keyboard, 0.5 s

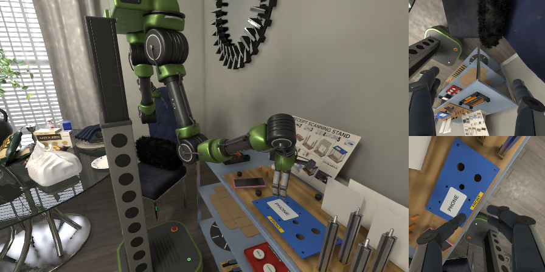R 253 397 559, 5 100 -2, -56 1 -83, 37, tips 0 -28 145, 12 26 146, -12 26 147. L -351 328 1544, 28 94 -18, 56 0 83, 126, tips 0 75 145, 12 -74 147, -12 -74 147. Base. Camera 582, -1 34 94, 100 2 0

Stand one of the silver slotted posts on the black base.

R> d49 r45 s99 i1 e8 j3 L> s1
